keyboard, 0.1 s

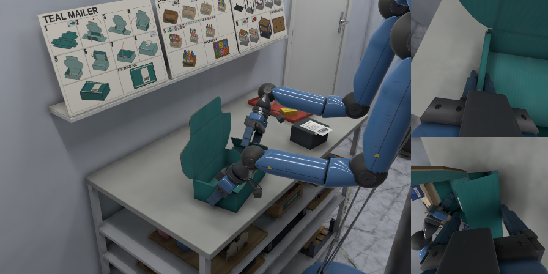R 166 750 1299, -33 75 -57, 37 66 65, 94. L 31 816 1066, -51 84 19, 49 10 87, 18. Base. Camera 840, 0 48 88, 100 0 0

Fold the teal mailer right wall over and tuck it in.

R> a3 r3 s6 k1 e1 j1 L> x2
